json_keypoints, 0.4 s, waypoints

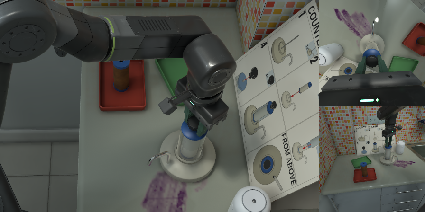R 575 -105 168, 0 0 -100, -14 99 0, 32. Camera 181 -508 1122, 31 43 -85, 86 -50 6
{"arm": {"points": [574.5, -104.9, 288.3, 578.3, -130.9, 168.4, 571.2, -79.8, 168.2]}}

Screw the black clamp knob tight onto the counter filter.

{"arm": {"points": [575.0, -104.9, 288.5, 579.7, -137.9, 168.6, 570.7, -72.8, 168.4]}}
